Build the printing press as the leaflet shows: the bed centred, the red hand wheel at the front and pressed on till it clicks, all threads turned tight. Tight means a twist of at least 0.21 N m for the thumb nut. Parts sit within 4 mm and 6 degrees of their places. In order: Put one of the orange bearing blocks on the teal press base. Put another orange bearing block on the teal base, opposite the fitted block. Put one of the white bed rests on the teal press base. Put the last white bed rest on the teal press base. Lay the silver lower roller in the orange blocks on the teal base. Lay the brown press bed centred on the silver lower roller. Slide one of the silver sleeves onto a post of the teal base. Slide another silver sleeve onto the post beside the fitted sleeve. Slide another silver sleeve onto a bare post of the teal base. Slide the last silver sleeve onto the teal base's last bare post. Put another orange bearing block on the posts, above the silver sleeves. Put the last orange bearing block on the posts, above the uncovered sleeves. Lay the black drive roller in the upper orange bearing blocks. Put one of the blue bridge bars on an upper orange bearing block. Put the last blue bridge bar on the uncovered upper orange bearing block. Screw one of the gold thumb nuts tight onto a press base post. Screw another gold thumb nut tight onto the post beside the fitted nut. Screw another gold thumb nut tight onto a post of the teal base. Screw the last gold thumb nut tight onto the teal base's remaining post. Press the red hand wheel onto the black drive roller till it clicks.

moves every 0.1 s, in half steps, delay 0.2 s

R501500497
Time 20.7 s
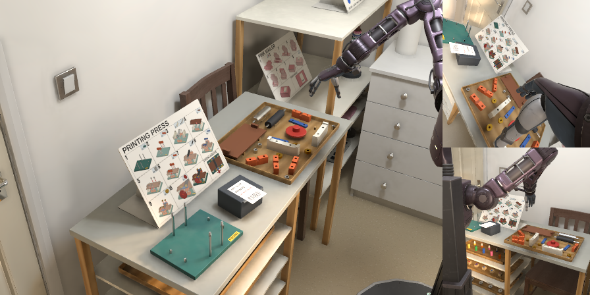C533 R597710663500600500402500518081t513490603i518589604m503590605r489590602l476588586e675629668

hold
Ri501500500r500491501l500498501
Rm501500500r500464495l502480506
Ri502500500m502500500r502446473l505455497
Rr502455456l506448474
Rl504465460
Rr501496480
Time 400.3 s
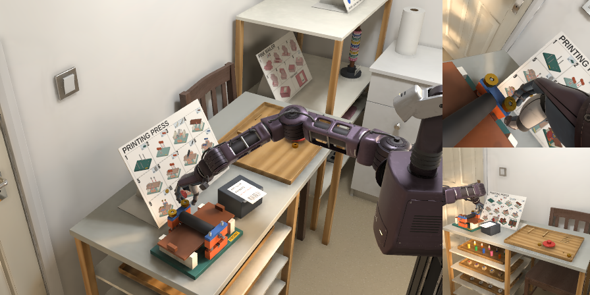C533 R475757570500600500408500539027t513520605i520560606m506559605r492534556l482533550e558692583

R496500441500494500500
R523498462i500501500m500501501
R539498513500496500500
R535498549500496500500
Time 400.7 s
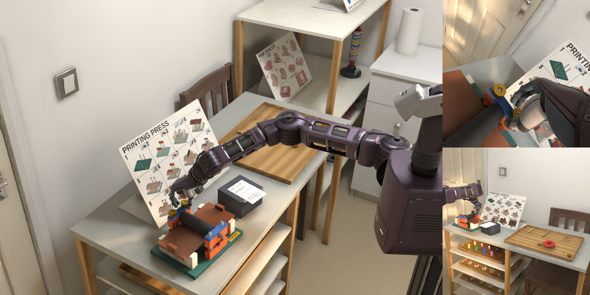C533 R471757563500600500406500535026t512519605i520557606m506557605r492534556l482533550e554694577

R513500539
R492502510t500506500i499493500m498494498
R485500488i499496499
hold
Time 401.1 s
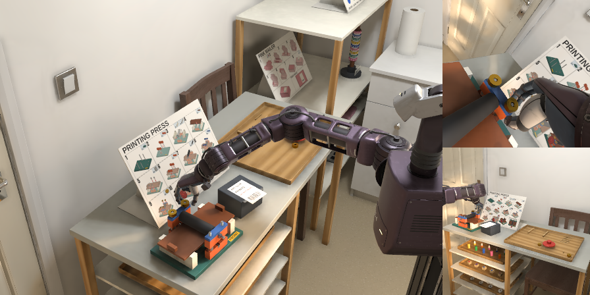C533 R475757568500600500406500533028t513520605i521563606m506560606r492534556l482533550e559693583

Rt500501499i500496499m500499499
Rt502512496i499491498m500493498r500500499l500500499
Rt503523491i498485496m500488496r500500497l500500498
R501498497500502500500t504530487i498483495m500486495
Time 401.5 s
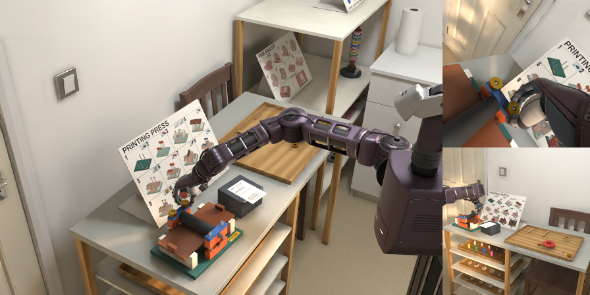C533 R473757567500600500406500533023t512523605i520558605m505559605r492534556l482533550e557694581

R501498497500516500500m500489496l501500498e491490489
R501498497500532500500r500500498l501500498
R501498497500542500500r500500498
R501498497500544500500t507528488r500500498l500500498
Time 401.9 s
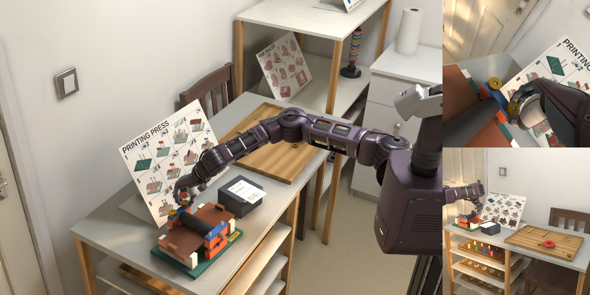C533 R473758567500600500408500539018t510525604i521556605m506556604r492534553l482533548e557693580

R501498497500546500500t508525490i497487496m499490496r500500498l500500498
R502498499502544499500t511527489i497487496m499489496r500500498
R502498499502530499500t512528487i496486495m499488495r500500498l500500498
Rt513528487r500501498
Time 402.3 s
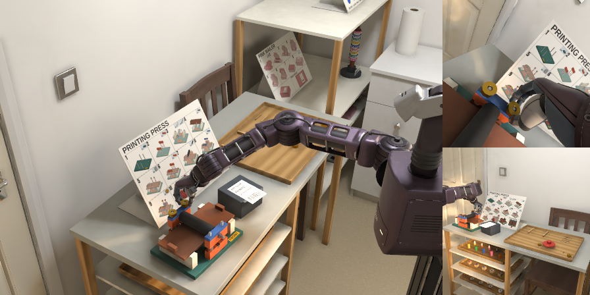C533 R473758566500600499423501564017t506526604i521554605m506557605r492534550l482533545e553693576

Rt514528487l500501499
hold
hold
R502498499500518500500t515528488r500501499l500501499
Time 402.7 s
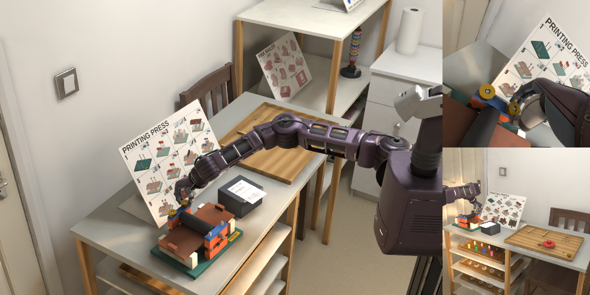C533 R473758566500600500429500570017t507526603i521555605m506556604r492535548l482534544e552694573

R502498499500534500500
R502498499500544500500
R502498499500546500500
R502498499500546500500t515529487i497485495e479506452
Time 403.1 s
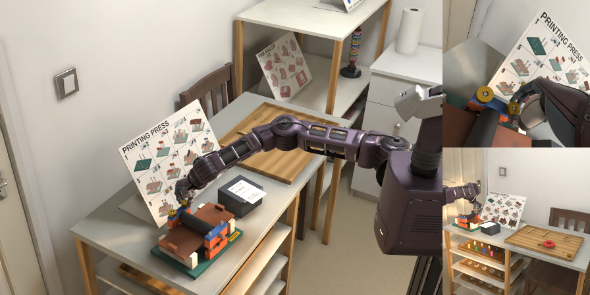C533 R473758566500600500439501579018t508525604i521555605m506556604r492536548l482535543e550694571

R502498499500544500500
R502498499502530499500e485498457
Rt517529487
hold
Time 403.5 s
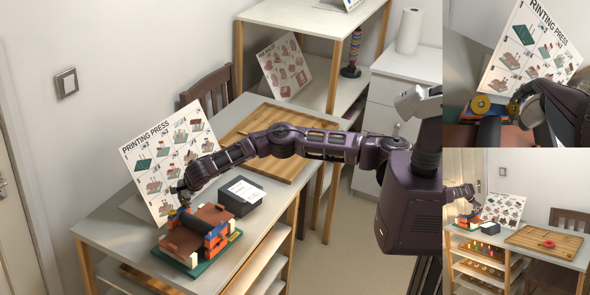C533 R473758566500600499463501593018t507525604i521555605m506556604r492536547l482535543e547696562

hold
Rt514523491i497488496m499491496
Rt505508498i499496499m500497499
Rt500499500i500501500m500501500
Rt500497500i500503500m500503500
Rt501496500i500505500m500505500
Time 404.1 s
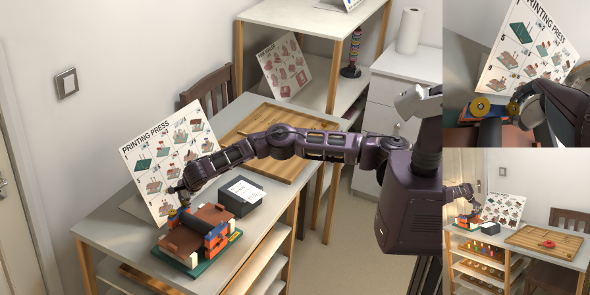C533 R473758566501600500465500594019t507524604i521555605m506556604r492536547l482535543e546695560

Rt504492500i499507500m500507500r500500501l500500502
Rt506493501i499504500m500503501r500499505l500499503
Rt505496501i499501500m500500501r500500504l501498505
R502498496501494502500t503500501r500499502l500499503
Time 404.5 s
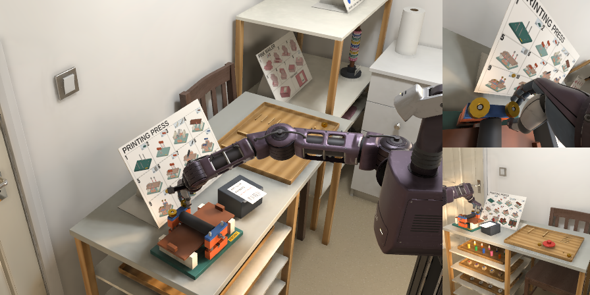C533 R473758566501600500466500594031t508518604i521561605m506562604r492536548l482535544e546695559

R501498497501462502500t501502500r500498503l500500503
R502498499500426500500r500498503l500500501
R503498501500402500500r500500504l500500501
R504498500498394501500l501499502e546482585
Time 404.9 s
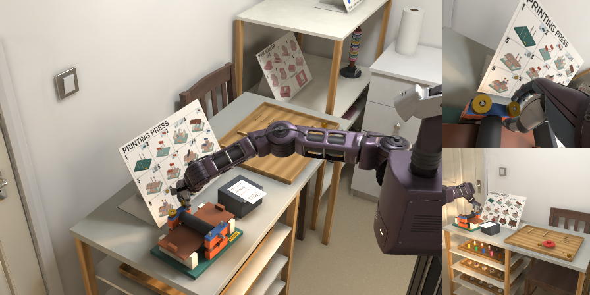C533 R473758566500600500453500588032t512517605i520561605m506561605r492534553l482533548e547694562

R503496498498392501500l500500501
R502496496498400501500l500500501
R501498497501434502500
R500498500501470502500
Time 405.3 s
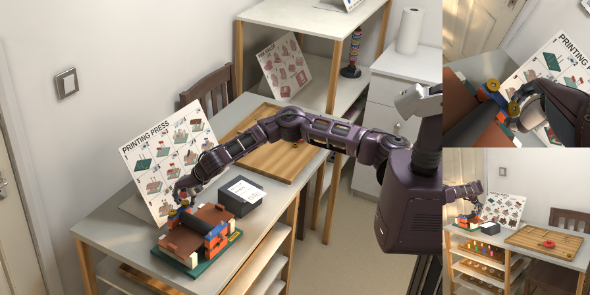C533 R473757566501600500405501531031t512518605i520561605m506561605r492534556l482533550e556691580

hold
Rt500505500i500495500m500495500
hold
Rt500505500i500495500m500495500
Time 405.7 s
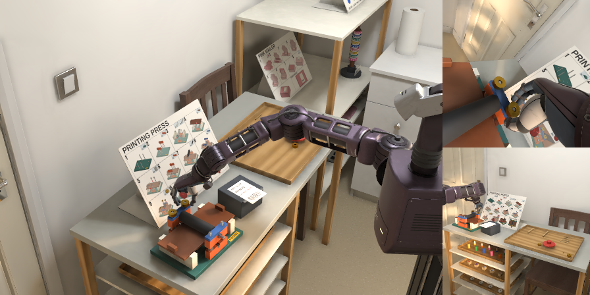C533 R473757566500600501402500517030t512518605i520560605m506560605r492534556l482533550e558692582

Rt500502500i500495500m500495500
Ri500499500m500499500
Rt501512497i499494499m499494498r500500499l501500499
Rt502524492i498490496m499490495r500500497l501500498
Rt503530488i498486495m499486494
Ri498486495l500500498
